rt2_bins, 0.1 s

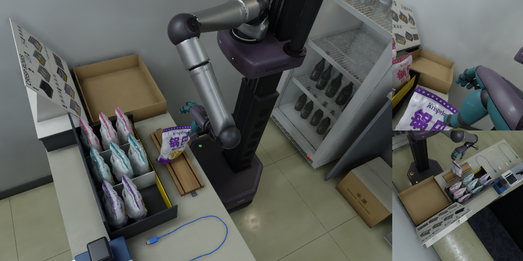R 390 183 1039, 24 -46 -85, -9 -88 46, 72, tips 15 3 125, 21 90 126, 4 90 125, -12 91 121, -28 92 108. Base. Camera 724 840 1896, -32 -55 -77, -91 42 8

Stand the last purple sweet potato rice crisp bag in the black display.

0 130 128 124 130 128 129 65 128 128 128 128 128 128 128 128 128 128 128 128 128 128 128 128 128 128
